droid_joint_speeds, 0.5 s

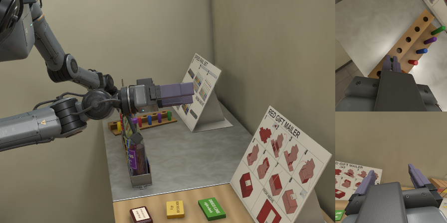R joints -33 29 2 134 22 -15 -8, 459 -365 464, 99 -13 3, -13 -87 47, 94. L joints 16 18 68 47 -7 -41 -21, 365 748 69, 37 37 -85, 70 -71 0, 7. Torso joints 634. Base. Camera 257 -1421 788, 13 94 -32, 98 -17 -9

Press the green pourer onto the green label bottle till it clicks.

[0.00, 0.00, 0.00, 0.00, 0.00, 0.00, 0.00, 0.00, -0.07, -0.30, -0.03, 0.93, 0.00, -0.63, 0.09, 1.00, 0.000, 0.000, 0.000, 0.000]
